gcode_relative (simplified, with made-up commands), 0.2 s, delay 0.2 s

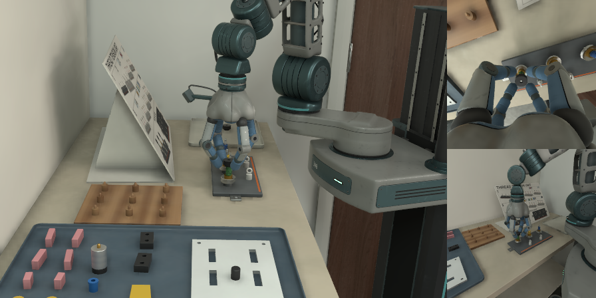R 424 32 72, 0 0 -100, -98 -18 0, 34, tips 0 -27 157, 26 0 158, 0 27 158, -26 0 157. Base. Camera 873 1170 504, -34 -89 -32, -94 34 4

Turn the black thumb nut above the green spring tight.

G91 G1 X0.0 Y0.0 Z0.0 A0.0 B0.0 C-2.2 S26.2
M100 (thumb) 0.0 4.1 -0.1
M100 (index) -4.9 0.0 0.0
M100 (middle) 0.0 -5.1 0.0
M100 (ring) 5.1 0.0 0.0
